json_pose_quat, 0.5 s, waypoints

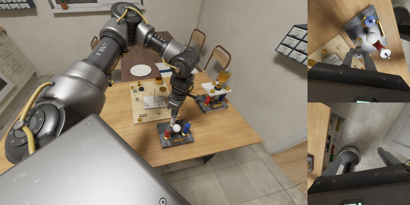R 527 -352 265, 0 0 -100, 0 -100 0, 110. L 463 211 149, 0 0 -100, -99 -13 0, 31. Base. Head 41 48. Camera 110 51 637, 51 44 -74, 65 -76 0
{"right": {"position": [0.527, -0.352, 0.265], "rotation": [0.000, -1.000, 0.000, 0.000], "gripper": 0.110}, "left": {"position": [0.463, 0.211, 0.149], "rotation": [0.001, 0.752, -0.659, 0.000], "gripper": 0.031}, "base": [0.000, 0.000, 0.000], "head": [0.711, 0.834]}

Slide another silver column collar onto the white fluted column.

{"left": {"position": [0.463, 0.211, 0.135], "gripper": 0.024}}
